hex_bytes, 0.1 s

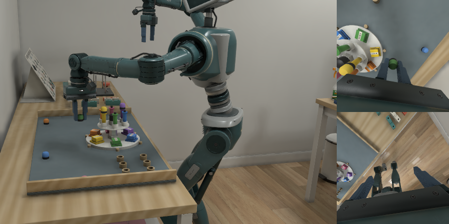R -99 168 1989, 0 100 0, 31 0 95, 110. L -315 415 1366, -1 100 -1, -87 -1 -49, 23. Base. Camera 557, 1 27 96, 100 -4 0

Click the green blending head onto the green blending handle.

8008008008008008000008126FD75E800800800DF1800800800
